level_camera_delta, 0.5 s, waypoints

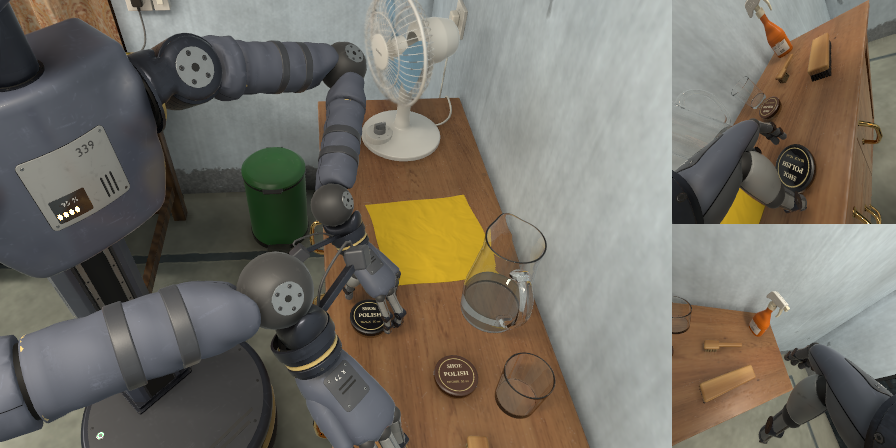R 30 596 225, 0 100 0, 74 0 -67, 96, tips 15 -12 123, 21 106 124, 4 106 125, -13 107 122, -28 104 102. L 64 813 533, 2 100 -1, -74 2 67, 86, tips 15 4 124, 24 -97 125, 6 -97 125, -10 -41 65, -22 -40 59. Camera 859, 0 74 68, 100 0 0

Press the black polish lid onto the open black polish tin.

R500500500 L500490500500500500500t500500500i500500500m500499500r500501501l501501501
